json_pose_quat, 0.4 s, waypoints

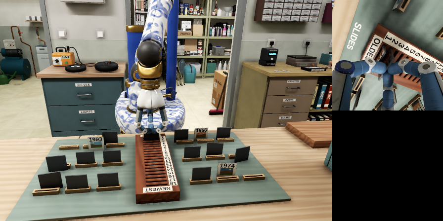R 409 6 70, 7 1 -100, 100 -2 6, 3, tips 0 -11 133, 7 5 133, -7 5 133. Base. Camera 1072 -52 414, -92 15 -37, 15 99 2
{"arm": {"position": [0.409, 0.006, 0.070], "rotation": [0.018, 0.715, 0.698, 0.028], "gripper": 0.003, "thumb": [0.000, -0.011, 0.133], "index": [0.007, 0.005, 0.133], "middle": [-0.007, 0.005, 0.133]}, "base": [0.000, 0.000, 0.000]}

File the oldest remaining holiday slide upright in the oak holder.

{"arm": {"position": [0.409, 0.006, 0.074], "gripper": 0.014, "thumb": [0.000, -0.019, 0.133], "index": [0.014, 0.010, 0.133], "middle": [-0.014, 0.009, 0.133]}, "base": [0.000, 0.000, -0.001]}
